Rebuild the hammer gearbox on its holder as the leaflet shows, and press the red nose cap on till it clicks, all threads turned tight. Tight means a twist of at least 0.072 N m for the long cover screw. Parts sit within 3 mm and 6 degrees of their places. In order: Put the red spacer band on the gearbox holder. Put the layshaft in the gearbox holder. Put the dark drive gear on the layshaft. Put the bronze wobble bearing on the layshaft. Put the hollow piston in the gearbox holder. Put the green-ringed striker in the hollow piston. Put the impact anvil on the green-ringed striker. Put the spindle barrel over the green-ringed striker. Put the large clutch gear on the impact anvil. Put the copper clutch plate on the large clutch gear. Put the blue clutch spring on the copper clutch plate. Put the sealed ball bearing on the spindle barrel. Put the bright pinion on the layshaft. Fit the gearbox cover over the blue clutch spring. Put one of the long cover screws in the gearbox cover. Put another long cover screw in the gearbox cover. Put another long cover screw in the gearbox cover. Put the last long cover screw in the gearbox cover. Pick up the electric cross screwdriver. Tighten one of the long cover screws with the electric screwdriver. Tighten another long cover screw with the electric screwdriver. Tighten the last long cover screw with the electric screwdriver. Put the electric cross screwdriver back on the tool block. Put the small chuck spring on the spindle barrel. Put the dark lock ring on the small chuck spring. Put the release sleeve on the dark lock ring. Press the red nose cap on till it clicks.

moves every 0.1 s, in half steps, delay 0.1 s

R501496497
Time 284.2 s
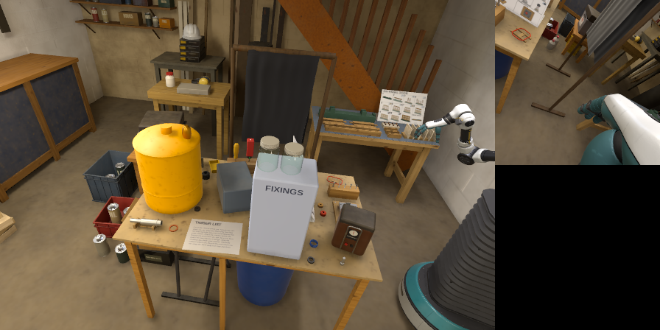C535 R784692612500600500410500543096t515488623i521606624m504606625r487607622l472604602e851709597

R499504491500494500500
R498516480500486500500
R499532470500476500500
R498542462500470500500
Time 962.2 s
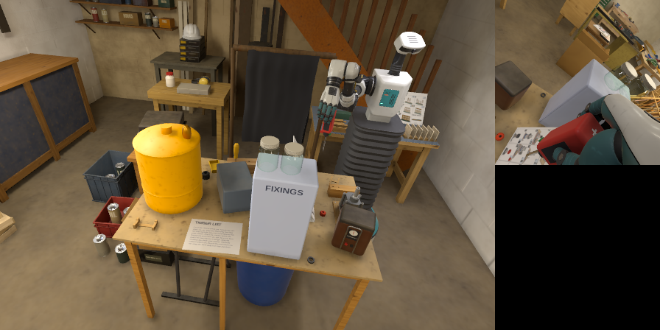C535 R596630537495600501472500404032t531525623i520575626m504570625r487563620l472568609e643635602

R423496574500522500500
R423496574500522500500
R423494574501520502500
R423492574501522502500
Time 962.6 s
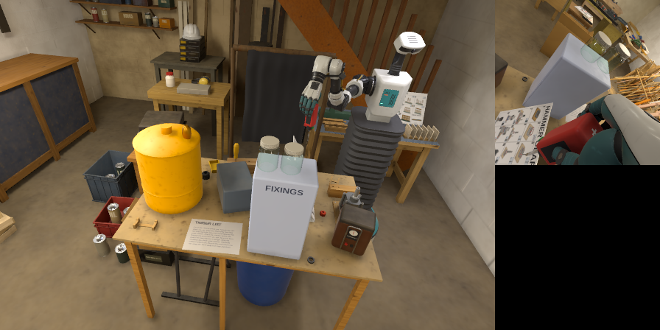C535 R578630552495600502457500410032t531525623i520575626m504570625r487563620l472568609e633637608

R423494574501522502500
R420494573498522501500
R420494573498522501500
R423496574501522502500
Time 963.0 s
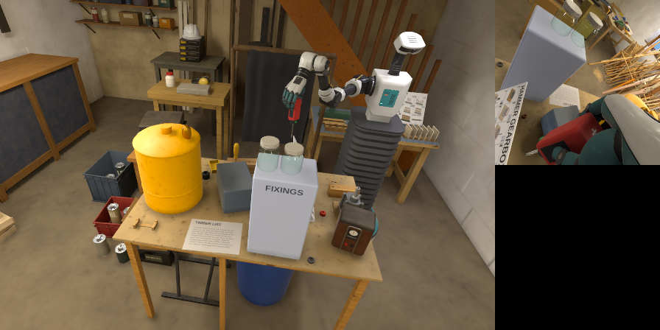C535 R561630566495600503443500418032t532525623i520575626m504570625r487563620l472568609e624636616

R425504573501522502500t497535485
R426516572499524503500
R429534568499524503500
R436550561501524502500
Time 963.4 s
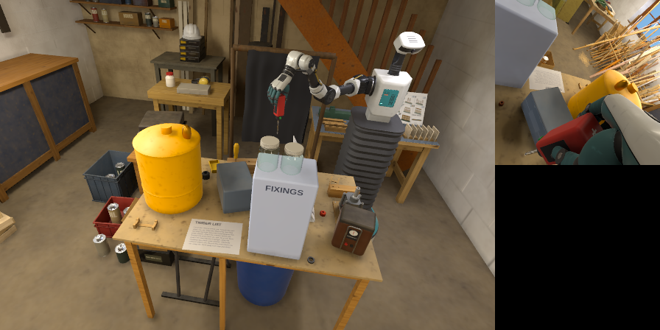C535 R544633581495600504430499428031t533526623i519574626m504569625r487563620l472568609e618634624

R446568551501524502500
R455580545499524503500
R464586538498524501500
R468590536498522501500
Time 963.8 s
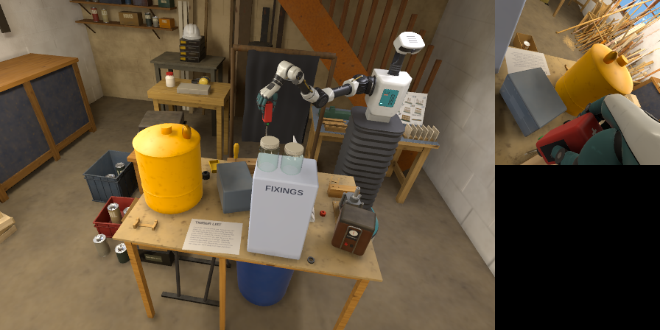C535 R532649591495600505419499441031t533526623i519574626m504569625r487563620l472568609e612643634

R470592532500522500500
R469594535501522502500t495534486m500490495
R469592535499522503500
R469592535499522503500
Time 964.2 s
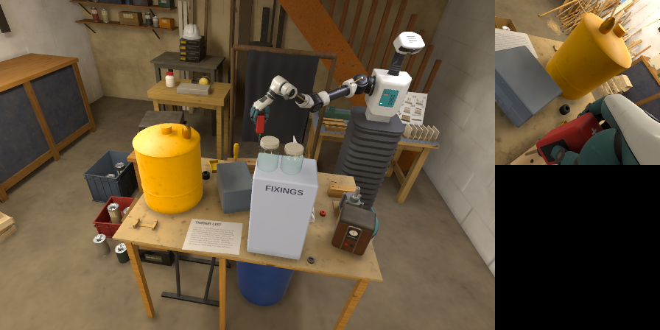C535 R524670597495600506411499455031t533526623i519574626m503569625r487563620l472568609e610654644

R469592535500522500500
R470586532500520500500
R478572525499516503500
R485552521499512503500
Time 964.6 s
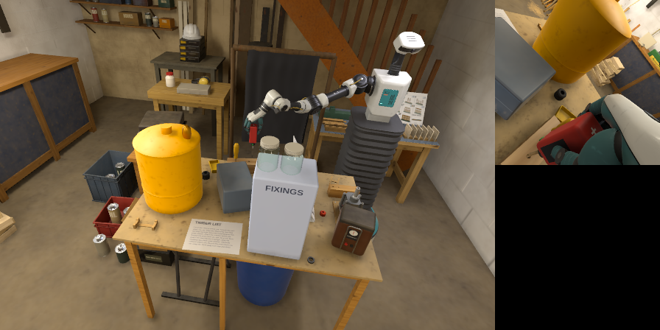C535 R517690604496600506405499469031t533526623i519574626m503569624r487563620l472568609e610660648

R496524512501508502500
R503502505
Rt494534486
hold
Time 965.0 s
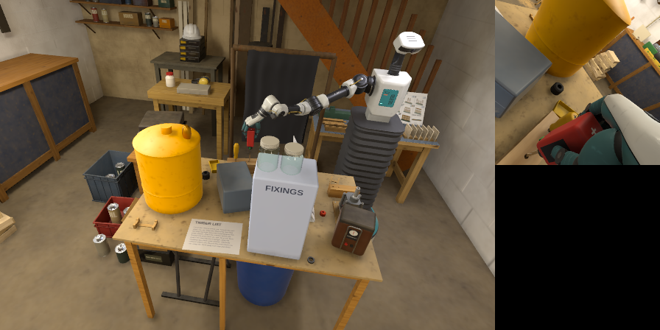C535 R515695605496600507404498473031t533526623i519574626m503569624r487563620l472568609e611661647

hold
R505494504
hold
R505494504498496501500
R505494504498492501500
R506494506498492501500
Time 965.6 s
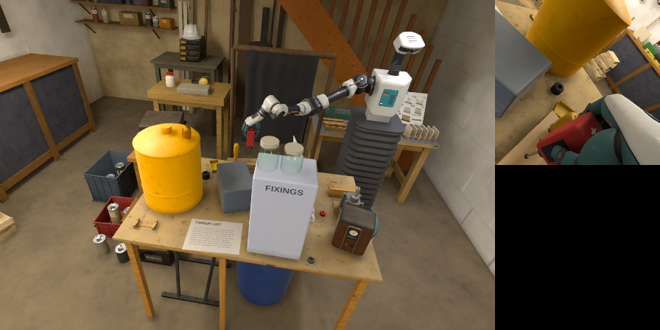C535 R515695605496600507404498472031t533526623i519574626m503569624r487563620l472568609e611662647

R504494507498492501500t493534487
R504494507498490501500
R505494504498490501500
R505494504500492500500
